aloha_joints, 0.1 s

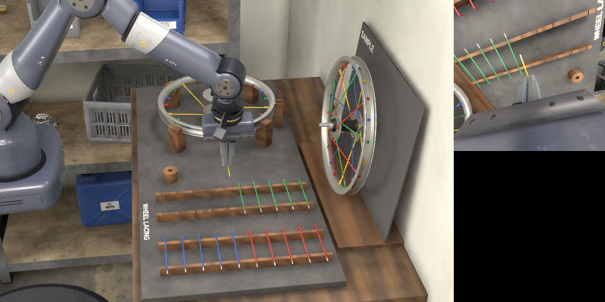R joints 17 46 72 5 63 75, 563 -140 125, 0 8 -100, -100 7 0, 1. Torso joints 542. Base. Camera 334 -1432 1036, 14 82 -56, 98 -17 0
[0.303, 0.804, 1.253, 0.083, 1.103, 1.302, 0.01, 0.542, 0.000, 0.000, 0.000]

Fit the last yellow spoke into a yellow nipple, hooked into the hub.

[0.193, 0.774, 1.244, 0.073, 1.129, 1.439, 0.00, 0.542, 0.000, 0.000, 0.000]
